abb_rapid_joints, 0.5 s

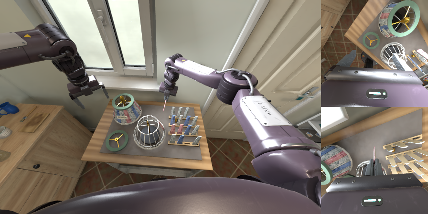R joints 85 14 -95 50 -74 0 -31, 645 -106 254, 11 8 -99, -38 -92 -12, 4. L joints 125 42 -127 90 -78 25 162, 533 282 400, 0 0 -100, 49 -87 0, 110. Torso joints 932. Base. Camera 134 -7 806, 62 -7 -78, -11 -99 0
T_ROB_R: MoveAbsJ [85.2,13.9,-94.9,49.5,-74.2,0.0,-31.2], vmax, fine, tool0;
T_ROB_R: g_MoveTo 4.1;
T_ROB_L: MoveAbsJ [124.6,42.1,-126.8,90.0,-77.8,24.8,161.7], vmax, fine, tool0;
T_ROB_L: g_MoveTo 110.0;
Set_torso [931.5];
Set_base [0.0,0.0,0.0];

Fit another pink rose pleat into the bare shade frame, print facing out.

T_ROB_R: MoveAbsJ [80.7,12.4,-86.5,63.2,-76.0,-11.7,23.0], vmax, fine, tool0;
T_ROB_R: g_MoveTo 0.1;
T_ROB_L: MoveAbsJ [124.6,42.1,-126.9,90.0,-77.8,24.7,161.7], vmax, fine, tool0;
